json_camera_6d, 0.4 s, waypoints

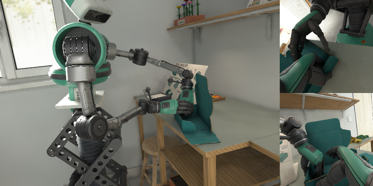R 224 81 1096, 70 30 65, 71 -33 -62, 90, tips 14 -6 124, 21 98 125, 4 98 126, -12 99 121, -28 98 105. L 258 116 1168, 18 86 47, 35 -51 79, 2, tips 20 -37 124, 18 -56 123, 4 -52 123, -13 -54 122, -28 -56 109. Base. Camera 422, -9 -97 -23
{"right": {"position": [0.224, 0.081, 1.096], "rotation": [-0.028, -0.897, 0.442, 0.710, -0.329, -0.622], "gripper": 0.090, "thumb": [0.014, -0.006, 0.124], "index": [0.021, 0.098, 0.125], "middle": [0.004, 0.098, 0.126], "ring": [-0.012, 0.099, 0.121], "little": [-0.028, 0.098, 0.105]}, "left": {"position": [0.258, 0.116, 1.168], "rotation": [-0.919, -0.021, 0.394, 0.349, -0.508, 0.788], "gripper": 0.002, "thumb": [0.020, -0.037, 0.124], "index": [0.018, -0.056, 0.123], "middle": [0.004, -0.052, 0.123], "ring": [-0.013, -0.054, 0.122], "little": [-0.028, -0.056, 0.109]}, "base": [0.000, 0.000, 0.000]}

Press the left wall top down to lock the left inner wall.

{"right": {"position": [0.217, 0.080, 1.093], "rotation": [0.029, -0.904, 0.426, 0.696, -0.288, -0.658], "gripper": 0.080, "thumb": [0.018, 0.005, 0.127], "index": [0.021, 0.100, 0.125], "middle": [0.004, 0.100, 0.126], "ring": [-0.012, 0.101, 0.121], "little": [-0.028, 0.100, 0.104]}, "left": {"position": [0.257, 0.128, 1.172], "rotation": [-0.919, -0.034, 0.394, 0.354, -0.515, 0.781], "gripper": 0.000, "thumb": [0.020, -0.073, 0.104], "index": [0.019, -0.041, 0.117], "middle": [0.004, -0.047, 0.121], "ring": [-0.013, -0.054, 0.122], "little": [-0.028, -0.056, 0.109]}, "base": [0.000, 0.000, 0.000]}
